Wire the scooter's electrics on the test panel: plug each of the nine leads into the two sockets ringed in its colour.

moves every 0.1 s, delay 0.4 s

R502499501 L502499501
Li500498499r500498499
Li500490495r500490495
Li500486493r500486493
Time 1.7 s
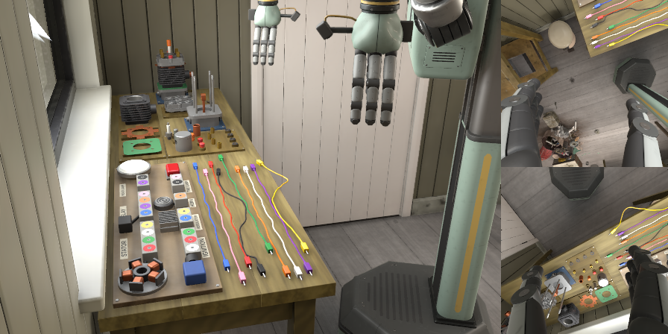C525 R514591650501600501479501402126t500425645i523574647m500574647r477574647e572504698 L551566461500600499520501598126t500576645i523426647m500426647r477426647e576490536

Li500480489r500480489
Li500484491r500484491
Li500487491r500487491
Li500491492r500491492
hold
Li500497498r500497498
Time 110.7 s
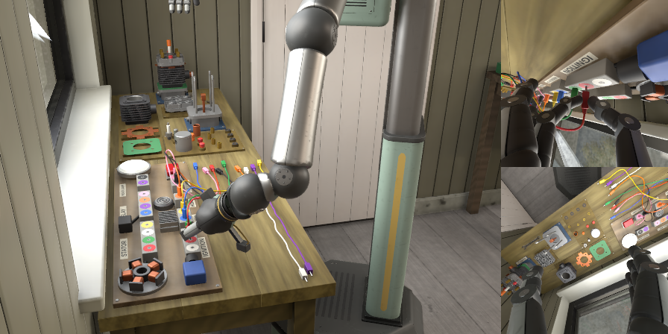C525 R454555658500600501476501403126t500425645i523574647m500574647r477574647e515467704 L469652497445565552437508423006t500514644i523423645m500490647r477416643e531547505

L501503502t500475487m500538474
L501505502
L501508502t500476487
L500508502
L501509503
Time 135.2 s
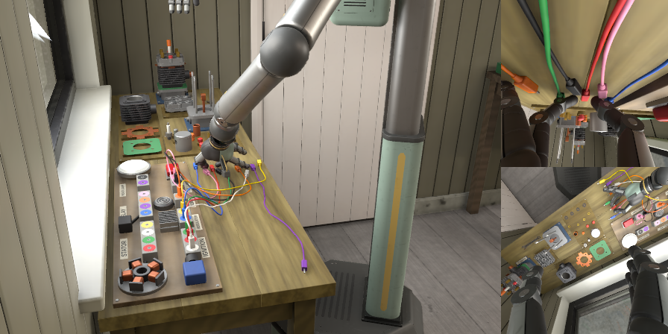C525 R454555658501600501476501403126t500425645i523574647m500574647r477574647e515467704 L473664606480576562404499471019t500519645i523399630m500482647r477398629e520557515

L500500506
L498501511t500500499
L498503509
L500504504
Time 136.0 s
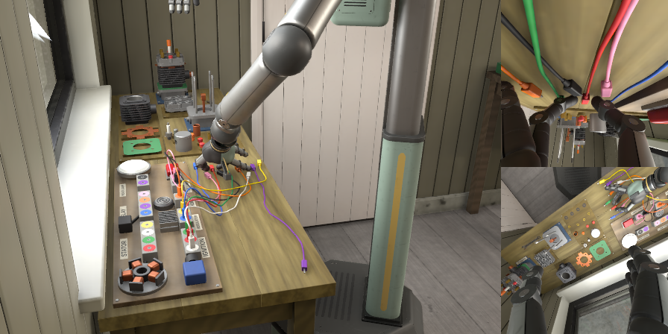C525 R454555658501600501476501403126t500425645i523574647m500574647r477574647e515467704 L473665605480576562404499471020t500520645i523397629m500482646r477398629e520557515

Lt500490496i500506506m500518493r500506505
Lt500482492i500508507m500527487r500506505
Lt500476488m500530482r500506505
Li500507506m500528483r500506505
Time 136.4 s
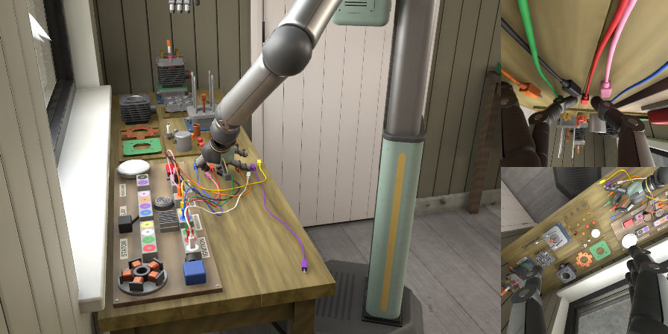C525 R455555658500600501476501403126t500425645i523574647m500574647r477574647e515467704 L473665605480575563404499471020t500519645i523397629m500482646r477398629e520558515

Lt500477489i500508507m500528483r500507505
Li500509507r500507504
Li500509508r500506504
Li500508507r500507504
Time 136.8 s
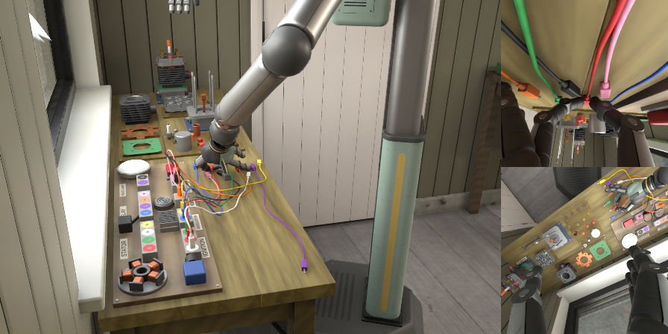C525 R454555658501600501476501403126t500425645i523574647m500574647r477574647e515467704 L473665605481576562404500471005t500515643i523397629m500492643r477405635e520558515

Li500506505r500507504
Li500507506m500529482r500505503
Li500509508r500504502
L501501501
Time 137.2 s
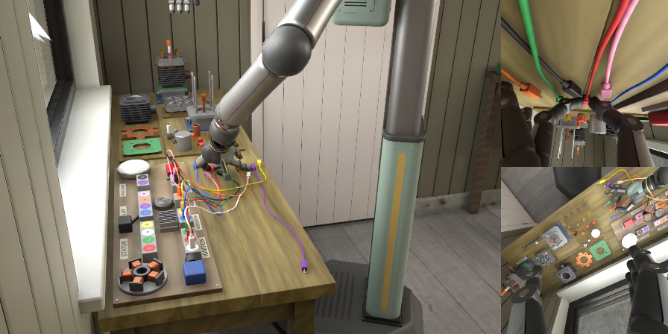C525 R454555658500600501476501403126t500425645i523574647m500574647r477574647e515467704 L473665605481576562404500471005t500515643i523398630m500492643r477412640e520558515

L500492500
L498480500499499502500
L495464498496499501500i500506505r500502500
L495453494492500498500t500483493i500507504m500523488r500502501
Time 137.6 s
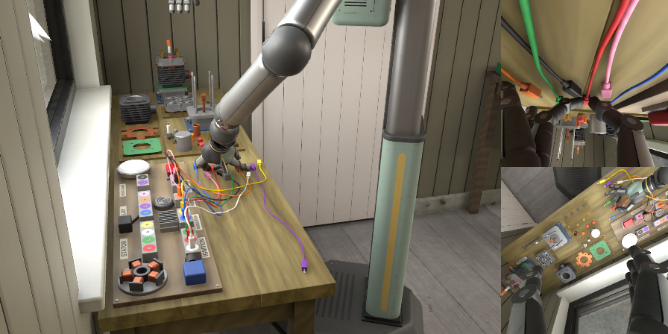C525 R454555658501600501476501403126t500425645i523574647m500574647r477574647e515467704 L473665605481576562404500471005t500515643i523399630m500492643r477418644e520558515

L492451483489500497500t500488496i500507504m500516493r500503501
L490455470486500496500t500485494i500504503m500520490
L489466459484501494500t500483492m500524487
L489476452483501493500t500480490m500528483
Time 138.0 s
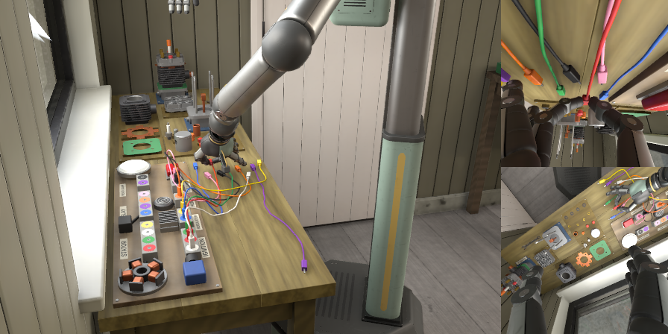C525 R454555658501600501476501403126t500425645i523574647m500574647r477574647e515467704 L472657604480577560405499470005t500514643i523407637m500492643r477420644e520553512

L489482449482500493500t500478489m500531481
L489484448481500493500r500499500
L490486449480502493500t500477488i500498499m500532480
L490487450479505494500
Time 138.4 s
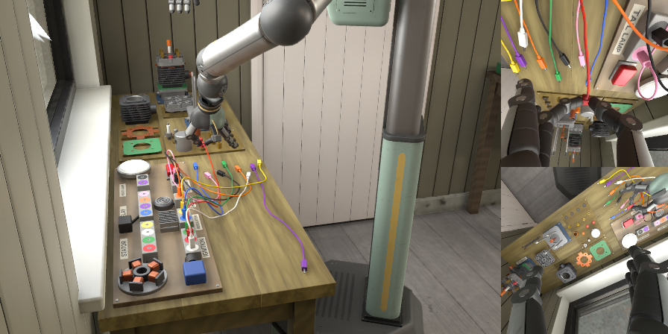C525 R454555658501600501476501403126t500425645i523574647m500574647r477574647e515467704 L467639592485589544404499471006t500514643i523415643m500491644r477423645e519539508

L490490453479511495500
L491492455480517495500e479498513
L493494458481521496500e480490511
L493494459481524498500e485486507
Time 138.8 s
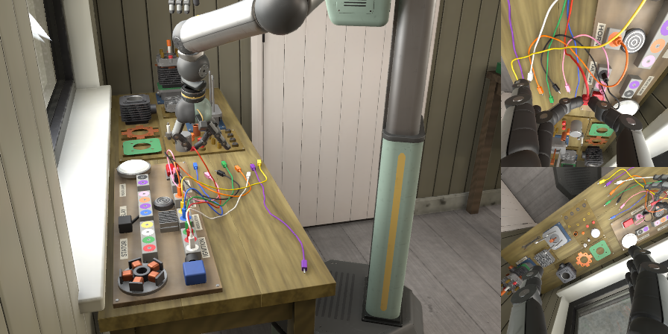C525 R454555658501600501476501403126t500425645i523574647m500574647r477574647e515467704 L462633569495598519404500472005t500514643i523413641m500491644r477422645e516535508

L495496460481526500500e492488503
L495497460482526502500e500490498
L496498461484526504500
L496499461485527505500
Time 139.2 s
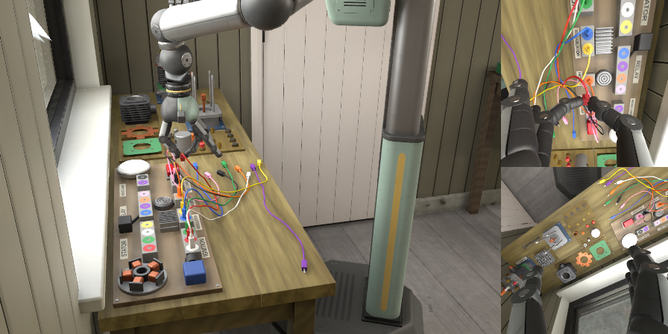C525 R454555658501600501476501403126t500425645i523574647m500574647r477574647e515467704 L458629549502600491400501495005t500514643i523411640m500491644r477422645e509533512

L496500461486528507500
L496500461487528508500
L497499461489527509500
L497499462490525509500
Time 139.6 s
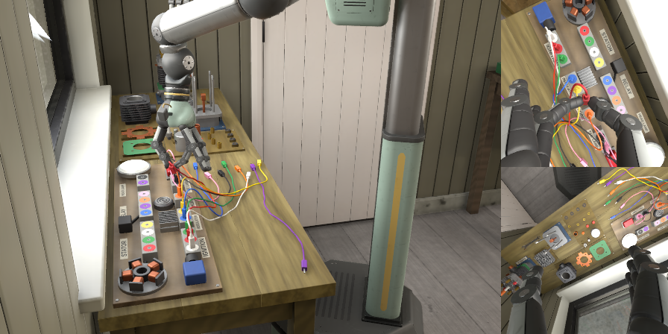C525 R454555658501600501476501403126t500425645i523574647m500574647r477574647e515467704 L455628531491594467406502533005t500514643i523411640m500491644r477422645e510528510

L497500463492524509500
L495502463493523510500
L495508464494522511500
L496520469495522511500
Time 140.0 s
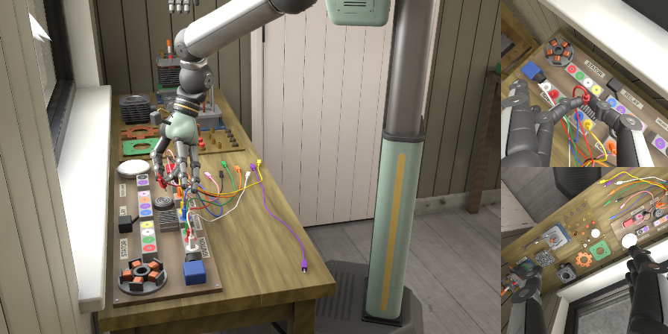C525 R454555658501600501476501403126t500425645i523574647m500574647r477574647e515467704 L452628513466584459427503568005t500514643i523411640m500491644r477422645e525524502

L497529477496520510500
L499532489498515508500
L501530497499509505500
L501525501t500478489m500529482
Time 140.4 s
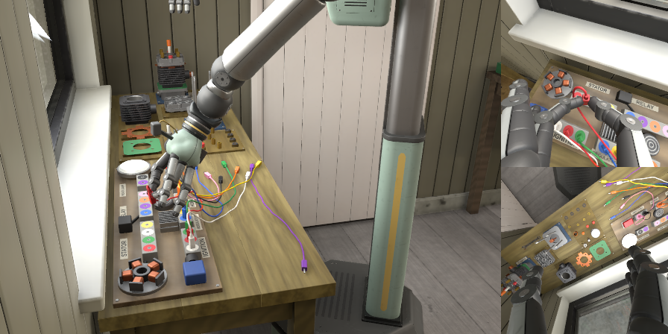C525 R455555658500600501476501403126t500425645i523574647m500574647r477574647e515467704 L449631497443574465453505588005t500514643i523411640m500491644r477422645e538518497

L501516502500501501500t500484493i500501501m500522489r500501500
L501507502t500490496m500513494r500502501
Lt500490497m500513495r500501500
hold
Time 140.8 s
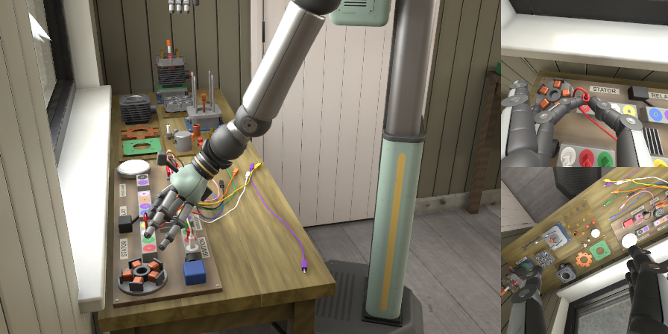C525 R454555658501600501476501403126t500425645i523574647m500574647r477574647e515467704 L448645491429566477473505596005t500514643i523411640m500491644r477422645e531528500

Li500499499
hold
L500500500501500500500t500489495i500498498m500515493r500499500
L500501500
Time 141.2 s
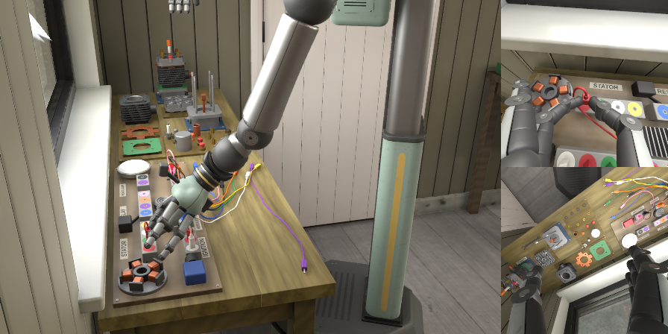C525 R454555658501600501476501403126t500425645i523574647m500574647r477574647e515467704 L448648491428566477473504596006t500515644i523413641m500491644r477423646e529529501

L501502500
L501502500
L501503501
L501504501
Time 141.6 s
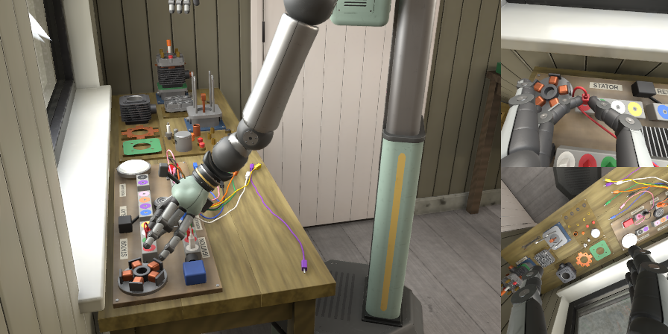C525 R454555658501600501476501403126t500425645i523574647m500574647r477574647e515467704 L448649491428566478473504596006t500514644i523416643m500490645r477423646e529529501

L501505501
L501505500t500487495m500519491
Lt500484493m500523488
Lt500482492m500527486
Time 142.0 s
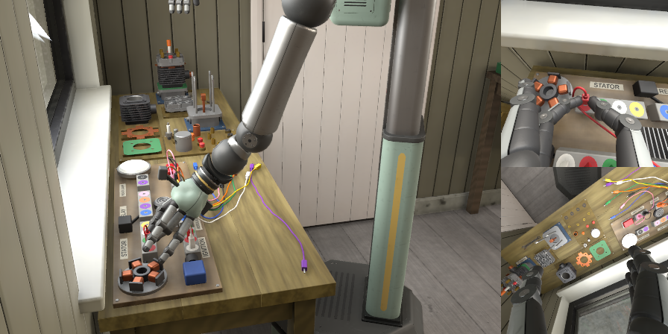C525 R454555658501600501476501403126t500425645i523574647m500574647r477574647e515467704 L448650491428566478474503596006t500514644i523417643m500490645r477422646e529531501

Lt500480490m500530483
Lt500477488m500533480
L502503501t500476487m500534478
L502505501
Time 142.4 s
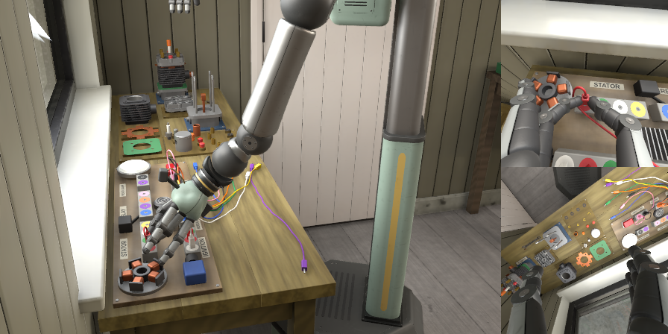C525 R455555658500600501476501403126t500425645i523574647m500574647r477574647e515467704 L448651491428566478473503596006t500513644i523417643m500490645r477423646e528532502

L501506501
hold
hold
L502506501
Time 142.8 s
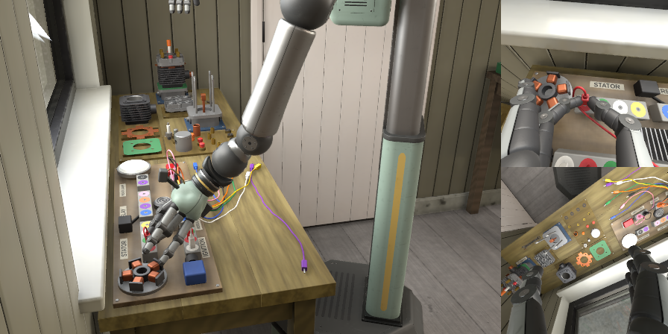C525 R454555658501600501476501403126t500425645i523574647m500574647r477574647e514467704 L448651491428566478473503596005t500513643i523417643m500490645r477423646e528532502

L502509500
L502511500
L502513501
L501515501
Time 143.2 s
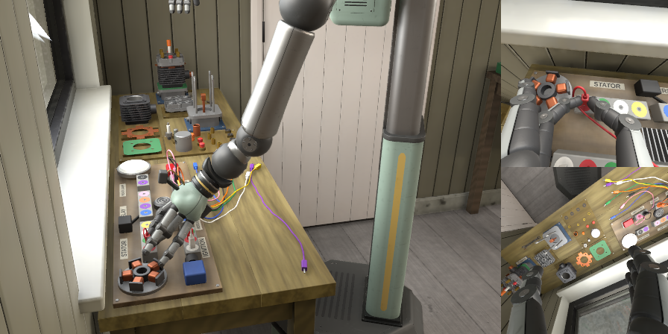C525 R454555658501600501476501403126t500425645i523574647m500574647r477574647e515467704 L448652491428566478473503596005t500513643i523417643m500490645r477423646e527533502

L501516501
L501513500
hold
hold
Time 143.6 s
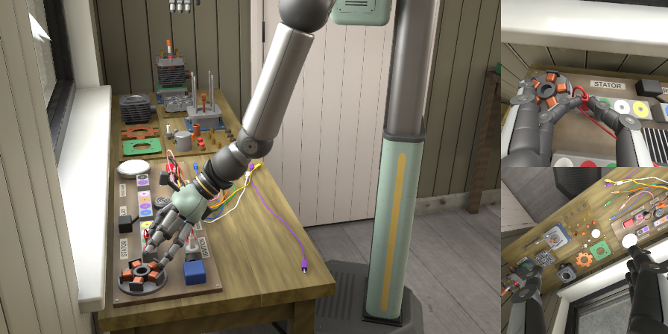C525 R455555659500600501476501403126t500425645i523574647m500574647r477574647e514468703 L448654491428565478473503596005t500512643i523417643m500490645r477423646e526535503

hold
L502506500
L502500500
L502498500
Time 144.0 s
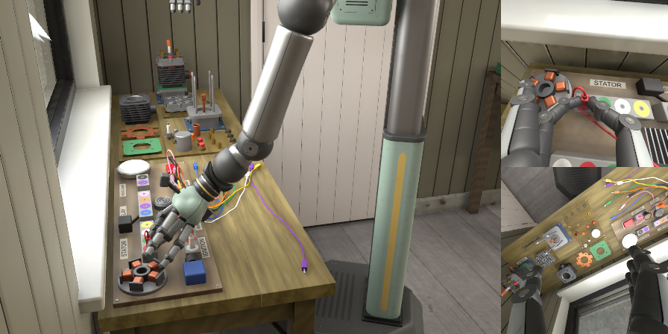C525 R455555659500600501476501403126t500425645i523574647m500574647r477574647e514468703 L448654491427565477473503596005t500512643i523417643m500490644r477423646e526535503

L502497500
hold
hold
L501498500500500500500t500479490m500532482
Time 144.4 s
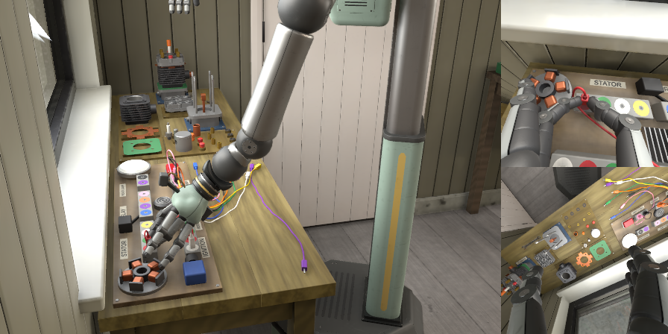C525 R454555658501600501476501403126t500425645i523574647m500574647r477574647e514468703 L448654491428566478473503596005t500512643i523417643m500490644r477423646e527534503

Lt500483492i500495497m500526486
Lt500482492m500528485
Lt500487494i500492495m500521489r500494497
Lt500496499i500488491m500507498r500486492
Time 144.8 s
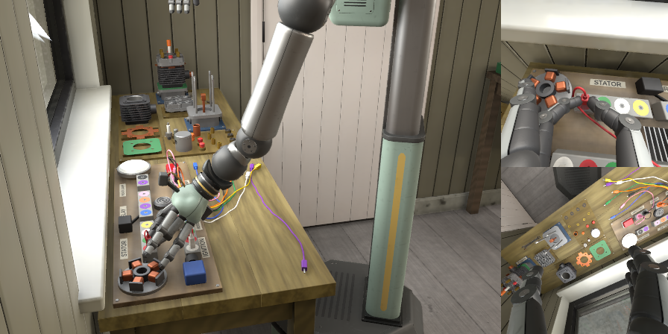C525 R454555658501600501476501403126t500425645i523574647m500574647r477574647e515467704 L448653491428566478474503596005t500512643i523417643m500490645r477423646e527533502

L502497501t500503501i500485488m500496501r500478486
L504495502t500503501i500487490m500495501
L510489505t500503501i500489491m500495501r500487490
L517481511500499499500m500496501r500493494
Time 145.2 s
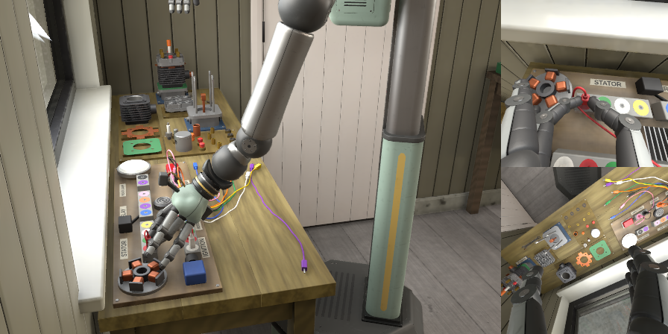C525 R454555658501600501476501403126t500425645i523574647m500574647r477574647e515467704 L448653491429566478474503596006t500513644i523412641m500490645r477420645e527533502

L516473522502494496500t500501500i500497497m500498500
L511468532504489492500m500500501
L506467531505486489500m500501500
L503468525506484488500
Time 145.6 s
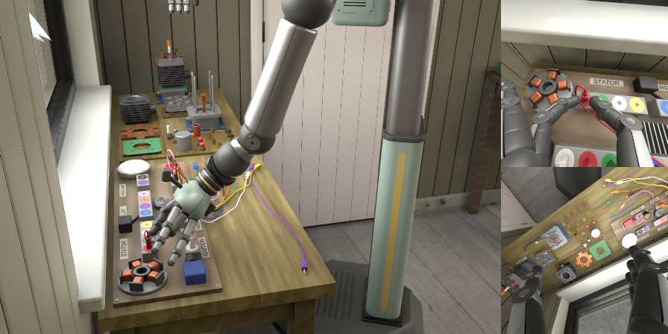C525 R454555658501600501476501403126t500425645i523574647m500574647r477574647e515467704 L451650492429567478473504596013t500516645i523399631m500485646r477400632e529531501

L503471522507483488500
L508476523508481487500
L513481525509479486500
L517487528512477486500
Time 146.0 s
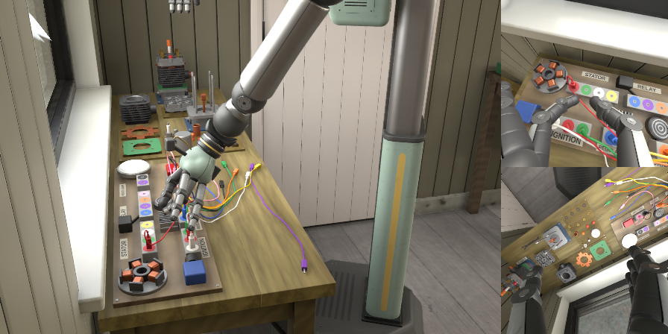C525 R455555658501600501476501403126t500425645i523574647m500574647r477574647e515467704 L455638503442576471458502591015t500517645i523397629m500485647r477397629e536520498

L519493532514474486500
L521497532516473486500
L522498532518473487500
L523499532519473489500
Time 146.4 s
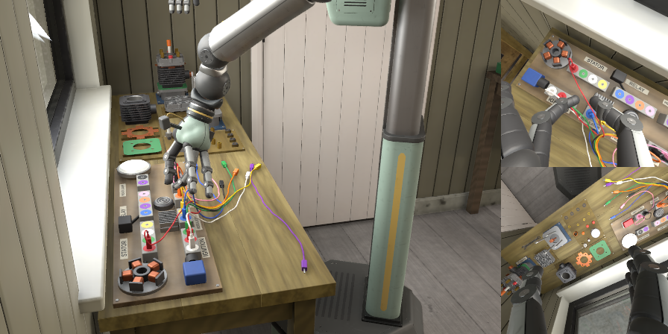C525 R454555658501600501476501403126t500425645i523574647m500574647r477574647e515467704 L459628513466588468434501575014t500517645i523397629m500485647r477397629e534519498

L522500534519473491500
L521501535520473494500
L519502537520474496500
L517504540520475498500
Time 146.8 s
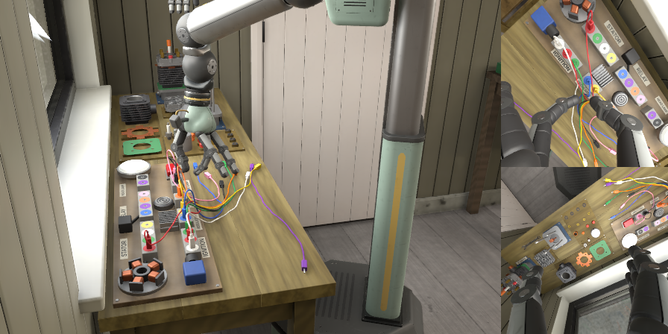C525 R454555658501600501476501403126t500425645i523574647m500574647r477574647e515467704 L468627527492598483411501545014t500517645i523397629m500485647r477397629e527522501

L514506542519477500500
L511508547517480501500
L508510553514483501500
L504511559509490501500
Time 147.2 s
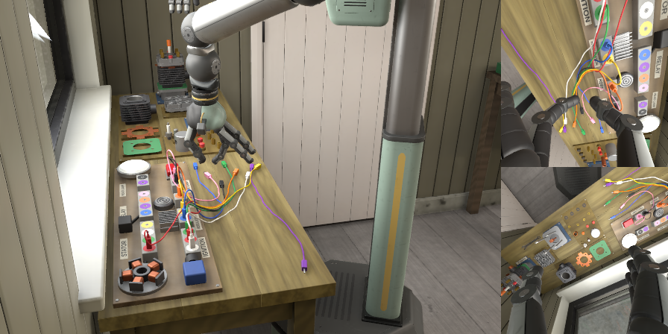C525 R454555658501600501476501403126t500425645i523574647m500574647r477574647e515467704 L476628542501599511400500508014t500517645i523397629m500485647r477397629e529521500

L503513563504496501500e469521512
L502515565e459525520
L500515564e455528527
L502518560e458530530
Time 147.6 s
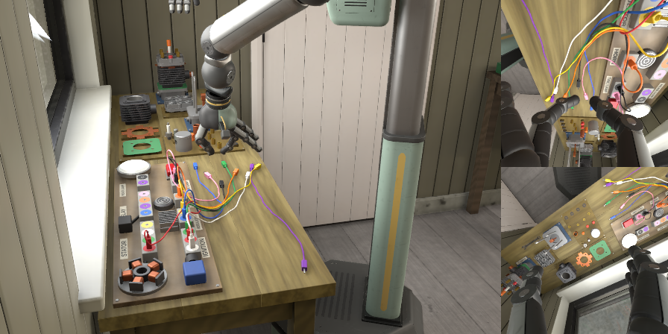C525 R454555658501600501476501403126t500425645i523574647m500574647r477574647e515467704 L480632564494595531402501480014t500517645i523397629m500485647r477397629e531520499

L503520555500500500500e461529533
L503520545
L502520537
L502517527
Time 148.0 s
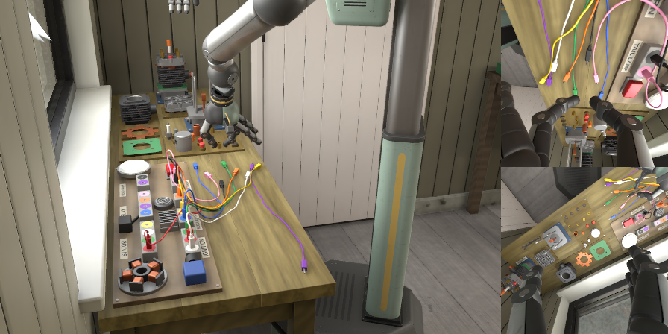C525 R454555658501600501476501403126t500425645i523574647m500574647r477574647e515467704 L480640594493594533402500478014t500517645i523397629m500485647r477397629e511534511

L501512519
L501506510
L501502504
hold
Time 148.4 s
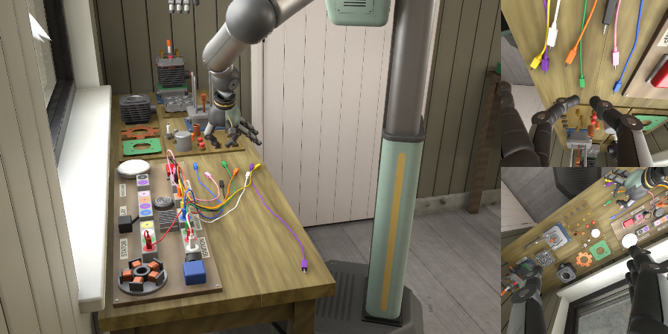C525 R454555658501600501476501403126t500425645i523574647m500574647r477574647e515467704 L480648609493594533402500478014t500517645i523397629m500485647r477397629e502542520

hold
L503505499506497502500t500501500m500498500
L504512499512493504500t500503500m500497500
L505518497516490506500
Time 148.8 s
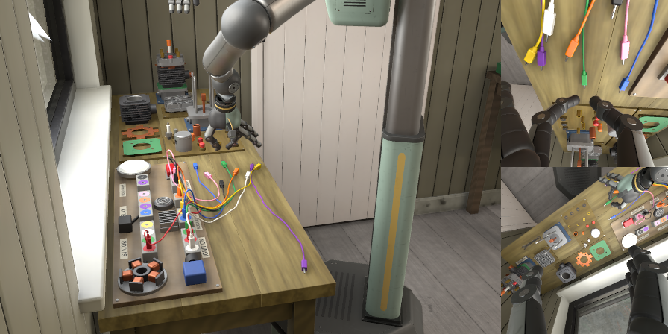C525 R454555658501600501476501403126t500425645i523574647m500574647r477574647e515467704 L480651613493594533402500478014t500517645i523397629m500485647r477397629e499546524

L505519496518489507500t500502500
L504520496517490507500
L502520497514491507500
L502517499508495505500
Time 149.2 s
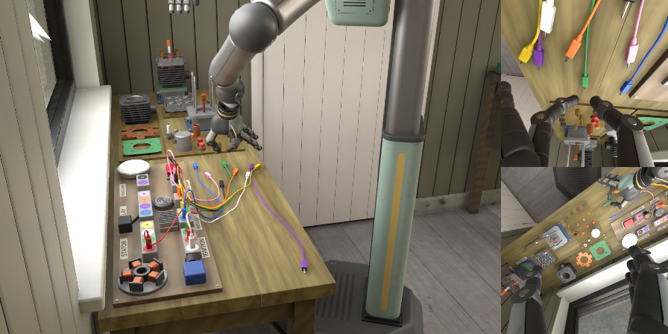C525 R454555658501600501476501403126t500425645i523574647m500574647r477574647e515467704 L481655613487590543404500472017t500518645i523397629m500483647r477397629e503547521

L502513500
L501507501
hold
Li500501501
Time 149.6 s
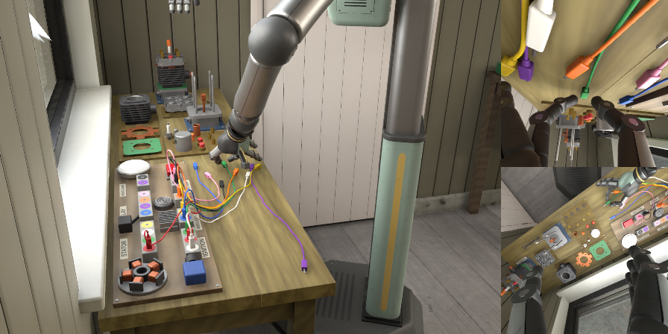C525 R454555658500600501476501403126t500425645i523574647m500574647r477574647e515467704 L482663612473577558409499459020t500520645i523397629m500482647r477397629e513553517

hold
Lt500499500m500501500
L502504499t500496500m500505500
hold
L502504500499499500500t500496500
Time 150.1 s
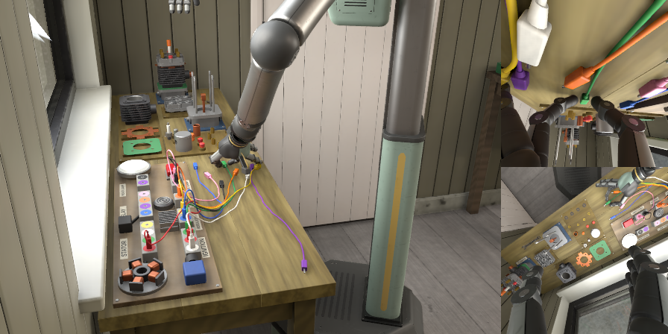C525 R454555658501600501476501403126t500425645i523574647m500574647r477574647e515467704 L482665612472575559409499458019t500519645i523397628m500482646r477397629e514555518

L502505500t500495500m500505500
Lm500504500
Lt500495500
Lt500499500m500501500
Lt500489496i500505504m500515493r500503503
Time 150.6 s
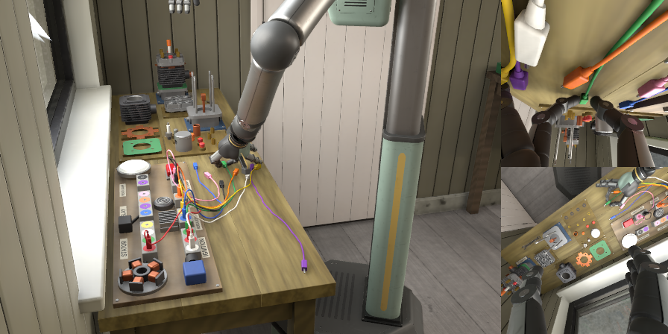C525 R454555658501600501476501403126t500425645i523574647m500574647r477574647e515467704 L481665612471575559409498458014t500518645i523396628m500486646r477397629e514555517

Lt500480491i500506505m500529484r500506505
L503499500t500473486m500536476
L502488500t500473486m500533478r500506505
L497473499498500499500i500506505m500534478r500506505
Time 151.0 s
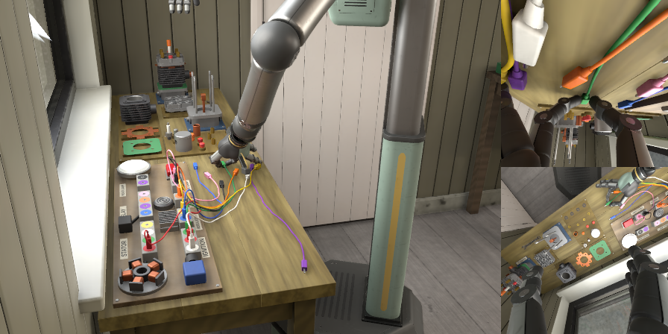C525 R454555658501600501476501403126t500425645i523574647m500574647r477574647e515467704 L481665612471575559410498457011t500516645i523395627m500488647r477397629e514555517

L494458498495500498500t500477488i500506505m500531481r500507505e495472490
L491451490491500496500t500481491i500506505m500526485
L488451479488500494500t500484492i500506505m500523488r500506504
L486460466485500493500t500481491i500507504m500527485r500507504
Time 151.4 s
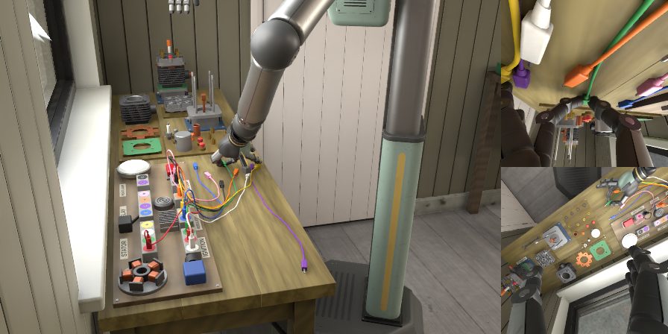C525 R454555658501600501476501403126t500425645i523574647m500574647r477574647e515467704 L481662612472576558409499458005t500514644i523400631m500491645r477403634e514552515

L484471456484500492500t500479489i500507504m500530482r500507504
L483479450483500492500t500476487i500507504m500534478r500505503
L484483449482500491500t500475487i500507504m500535477r500504502
L484485450481501491500i500507504r500503502
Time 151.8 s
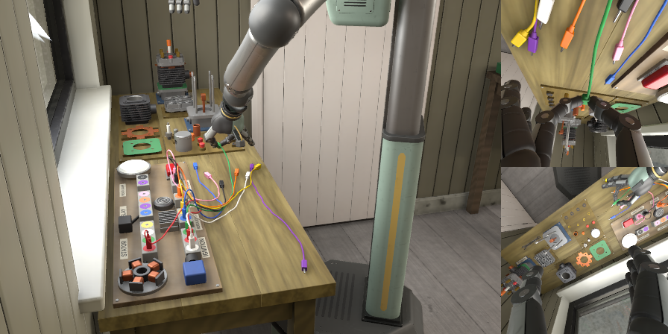C525 R454555658501600501476501403126t500425645i523574647m500574647r477574647e515467704 L477645607476584549409499458005t500514644i523406636m500491646r477410639e514540511

L484486451480502491500i500507504
L485488453480506491500t500476487i500506503r500502501
L486490454481513492500r500500499e479496514
L488493456481518494500e480496514
